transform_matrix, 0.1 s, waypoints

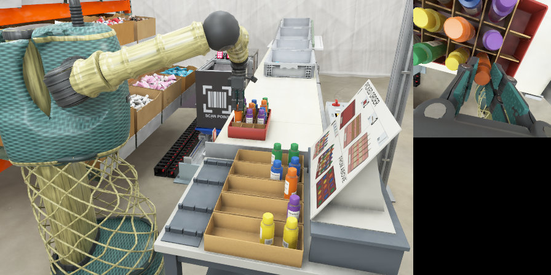R 666 199 133, 0 0 -100, -27 -96 0, 24. Base. Camera 522 -1269 631, -1 91 -41, 100 0 -2
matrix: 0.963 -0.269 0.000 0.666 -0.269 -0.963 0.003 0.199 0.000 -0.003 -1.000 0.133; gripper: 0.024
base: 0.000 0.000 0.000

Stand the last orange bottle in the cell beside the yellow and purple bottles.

matrix: 0.966 -0.258 -0.002 0.667 -0.258 -0.966 0.003 0.198 -0.002 -0.002 -1.000 0.129; gripper: 0.000
base: 0.000 0.000 0.001
